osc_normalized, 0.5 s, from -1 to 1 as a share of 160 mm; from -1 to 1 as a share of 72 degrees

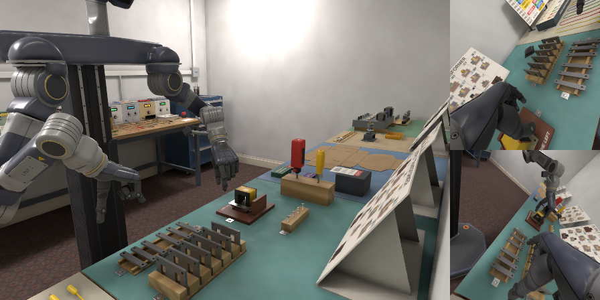R 332 -171 164, 0 4 -100, 0 100 4, 71, tips 15 -12 123, 15 105 124, 6 44 74, -10 40 66, -21 39 59. L 364 174 123, 2 -1 -100, -84 54 -2, 28, tips 15 -17 125, 15 -78 125, 6 -43 74, -10 -41 66, -21 -39 59. Base. Camera 934 -541 479, -59 77 -25, 79 61 -2

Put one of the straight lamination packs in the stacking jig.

[0.000, 0.000, 0.000, 0.000, 0.000, 0.000, -0.48, 0.000, 0.000, 0.000, 0.000, 0.000, 0.000, 0.000, 0.000, 0.000, 0.000, 0.000, 0.000, 0.000, 0.000, 0.000, -0.232, -0.587, 0.016, -0.009, -0.004, -0.463, 0.70, 0.001, -0.040, -0.007, 0.003, 0.055, -0.007, 0.000, 0.000, 0.000, 0.000, 0.000, 0.000, 0.000, 0.000, 0.000, 0.000, 0.000, 0.000]
